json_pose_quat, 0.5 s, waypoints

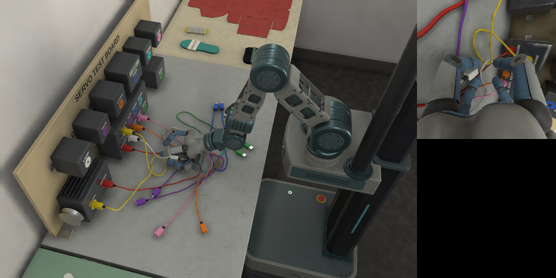R 552 191 856, 85 5 -53, 41 -68 60, 44, tips 0 -31 158, 31 0 157, 0 32 157, -32 0 158. Base. Camera 223 992 1932, 15 -63 -76, -97 -24 1
{"arm": {"position": [0.552, 0.191, 0.856], "rotation": [0.172, 0.798, 0.358, 0.454], "gripper": 0.044, "thumb": [0.000, -0.031, 0.158], "index": [0.031, 0.000, 0.157], "middle": [0.000, 0.032, 0.157], "ring": [-0.032, 0.000, 0.158]}, "base": [0.000, 0.000, 0.000]}

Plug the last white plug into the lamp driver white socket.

{"arm": {"position": [0.531, 0.192, 0.853], "thumb": [0.000, -0.032, 0.158], "index": [0.032, 0.000, 0.158], "middle": [0.000, 0.031, 0.158]}}
